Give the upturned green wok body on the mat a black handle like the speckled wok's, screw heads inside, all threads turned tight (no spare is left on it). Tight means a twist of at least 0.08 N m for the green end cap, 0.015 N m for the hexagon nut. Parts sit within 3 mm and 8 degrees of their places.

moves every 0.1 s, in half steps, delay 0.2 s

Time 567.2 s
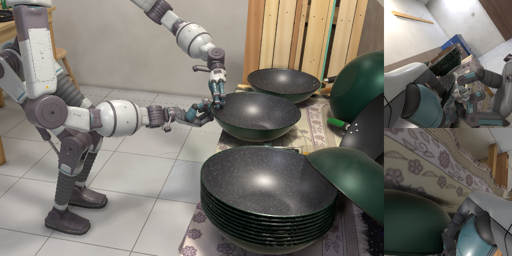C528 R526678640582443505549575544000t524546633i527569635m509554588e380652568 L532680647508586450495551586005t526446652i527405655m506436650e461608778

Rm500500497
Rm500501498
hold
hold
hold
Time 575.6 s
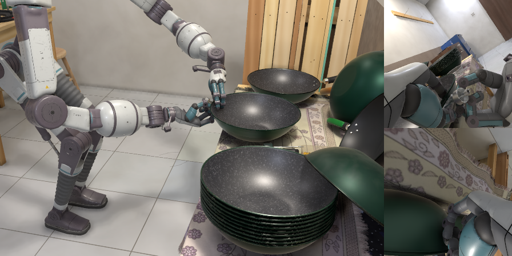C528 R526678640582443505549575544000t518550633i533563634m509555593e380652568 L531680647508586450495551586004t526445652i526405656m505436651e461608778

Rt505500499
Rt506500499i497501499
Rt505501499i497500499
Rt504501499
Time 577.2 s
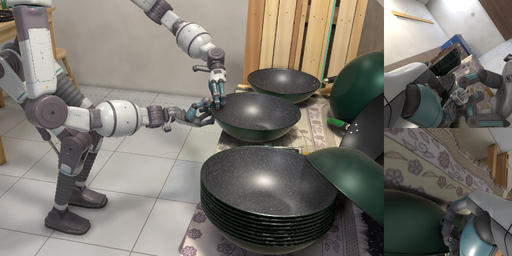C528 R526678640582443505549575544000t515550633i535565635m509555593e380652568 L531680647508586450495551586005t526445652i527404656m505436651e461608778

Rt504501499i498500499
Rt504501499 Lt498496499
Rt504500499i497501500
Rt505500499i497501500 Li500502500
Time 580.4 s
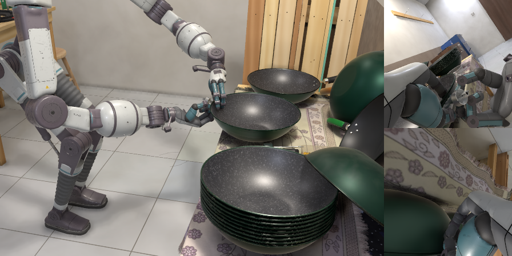C528 R526678640582443505549575544000t525543632i527571635m509555593e380652568 L531680647508586450495551586005t525445652i527404656m504436651e461608778

Rt489504500i509496500
Rt491506500i508495500
Rt496506500i503495500 Li500502500
Rt501506500i499494500
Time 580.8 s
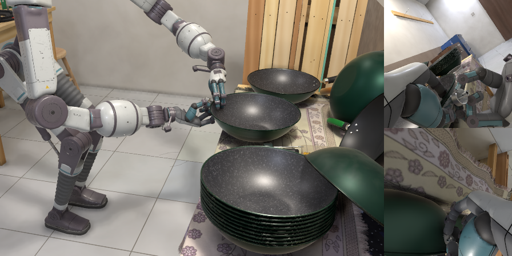C528 R526678640582443505549575544000t513546633i537569635m509555593e380652568 L531680647508586450495551586004t525445652i527404656m504436651e461608778

Rt505506499i496494499
Rt505504500
Ri497498499
Rt503501500
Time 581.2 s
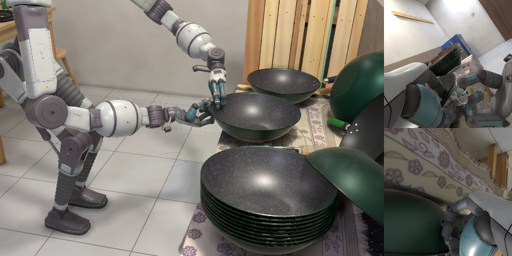C528 R526678640582443505549575544000t517551633i534563634m509555593e380652568 L531680647508586450495551586004t525445652i526405656m504436651e461608778

Rt503500499i499501500
Rt503500499i498501500
Rt504500499i498502500
Rt504500499i498501500
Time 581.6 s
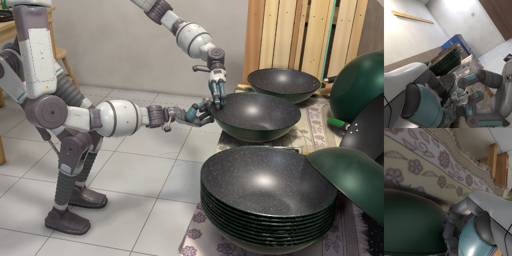C528 R526678640582443505549575544000t519550633i532563634m509555593e380652568 L531680647508586450495551586004t525445652i526405656m504436651e461608778

Rt504500499i498501500
Ri498501500 Lm500502499
Rt501497500i498504501
Rt500495500i500506501
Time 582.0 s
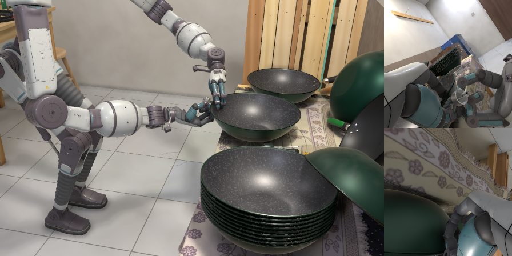C528 R526678640582443505549575544000t522549632i529565634m509555593e380652568 L531680647508586450495551586004t525445652i526405656m504436651e461608778

Rt499493501i501508501 Li500502500
Rt498495501i503505501
Rt495499500i505501500
Rt493503500i507497500
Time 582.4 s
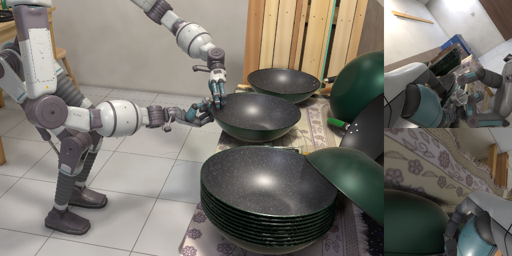C528 R526678640582443505549575544001t521543633i530572635m509555593e380652568 L531680647508586450495551586004t525445652i526405656m504436651e461608778

Rt492505500i506495500 Lt498496499
Rt495505500 Li501502500
Rt500505499i500495499
Rt504506499i497495499
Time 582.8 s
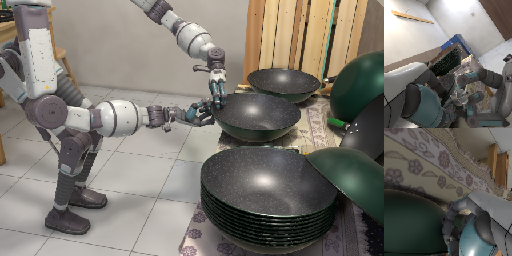C528 R526678640582443505549575544000t513547633i537568635m509555593e380652568 L531680647508586450495551586004t525445652i526405656m504436651e461608778

Rt505505499i495495499 Li500502500
Rt504503500
hold
Rt502501500i499500500
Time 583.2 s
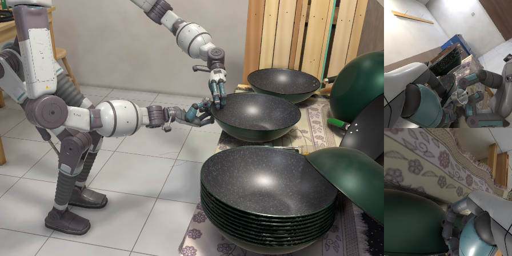C528 R526678640582443505549575544000t517551633i533562634m509555593e380652568 L531680647508586450495551586004t525445653i526405656m504436651e461608778

Rt502501499i500501500
hold
Rt502500499i499501500
Rt502500499
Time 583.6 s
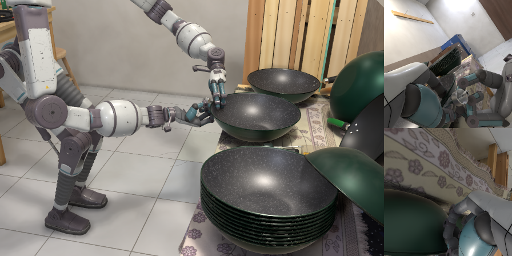C528 R526678640582443505549575544000t518551633i533563634m509555593e380652568 L531680647508586450495551586004t525445653i526405656m504436651e461608778

Rt502500499
hold
Rt499497501i502504501 Li500503500
Rt497495501i504506501
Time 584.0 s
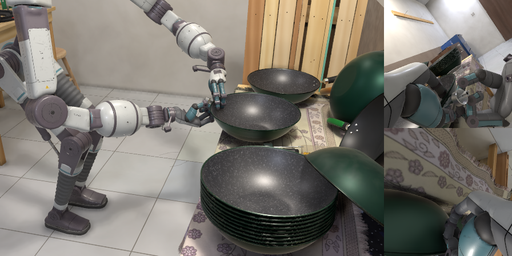C528 R526678640582443505549575544000t519550632i531564634m509555593e380652568 L531680647508586450495551586004t525445653i526405656m504436651e461608778

Rt496495501i504506501
Rt496497500i503503500
Rt496500500i503500500
Rt497502500i503498500
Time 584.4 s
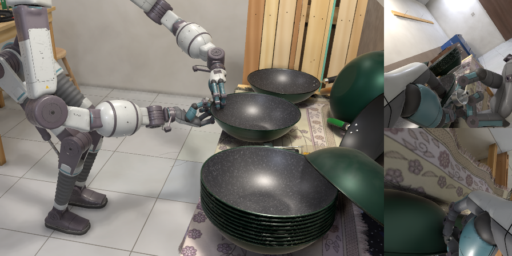C528 R526678640582443505549575544000t516545633i535569635m509555593e380652568 L531680647508586450495551586004t525445653i526406656m504436651e461608778

Rt498503500i502497500
Rt500504500i499497500
Rt503505499i497496499
Rt505505499i496495499
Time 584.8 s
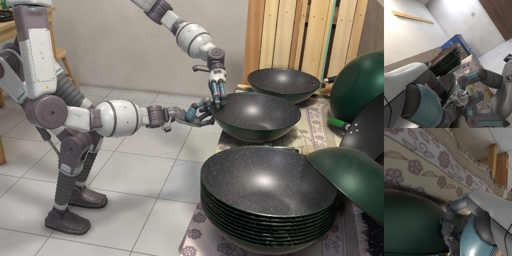C528 R526678640582443505549575544000t513548633i537566635m509555593e380652568 L531680647508586450495551586004t525445653i526406656m504436651e461608778

Rt505503499
Ri498498500
hold
hold
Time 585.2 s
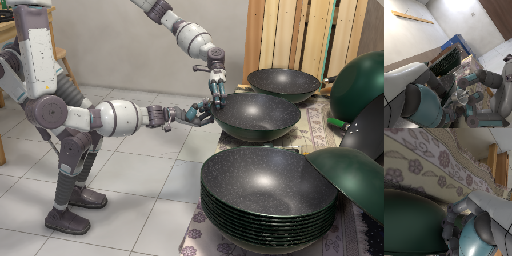C528 R526678640582443505549575544000t518551633i533562634m509555593e380652568 L531680647508586450495551586004t525445653i526406656m504436651e461608778

hold
Rt502501500
Ri499500500
hold
hold
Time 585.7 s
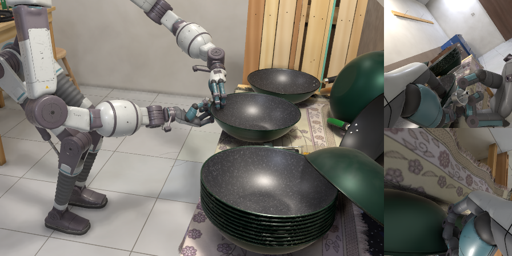C528 R526678640582443505549575544000t518550633i533562634m509555593e380652568 L531680647508586450495551586004t525445653i526406656m504436651e461608778

Rt498499500i501503501
Rt496497500i504505501
Rt495496500i505506501
Ri504503500
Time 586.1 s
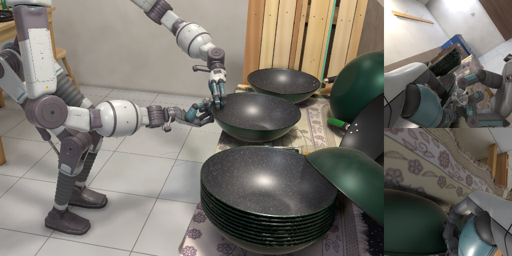C528 R526678640582443505549575544000t518550633i533564635m509555593e380652568 L531680647508586450495551586004t525445653i526406656m504436651e461608778

Rt497499500
hold
hold
Rt501502500i500498500
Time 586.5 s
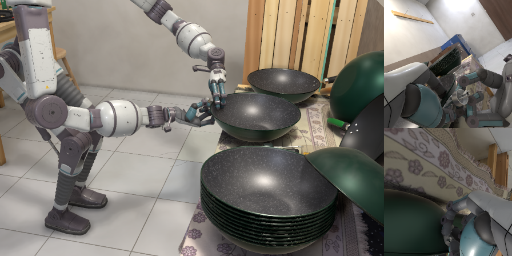C528 R526678640582443505549575544000t513547633i537568635m509555593e380652568 L531680647508586450495551586004t525445653i526406656m504436651e461608778

Rt503504499i498497499
Rt505505499i496495499 Lt497496498
Rt505505499i496495499
Rt504502500i497497500
hold
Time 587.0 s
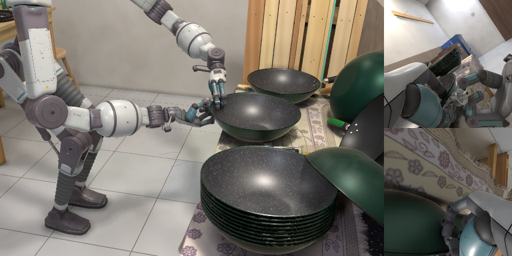C528 R526678640582443505549575544000t516551632i534563634m509555593e380652568 L531680647508586450495551586004t525445652i526406656m504436651e461608778

hold
hold
hold
hold
